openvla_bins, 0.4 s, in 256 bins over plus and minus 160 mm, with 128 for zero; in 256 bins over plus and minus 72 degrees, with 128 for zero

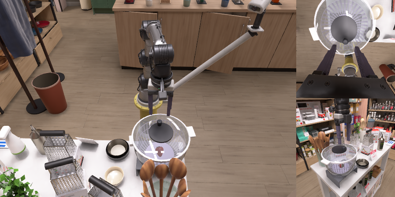R 42 49 743, 1 73 68, -100 -6 7, 52. Camera 828, 0 -74 -68

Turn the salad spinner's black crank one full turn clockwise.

128 131 126 128 128 128 166
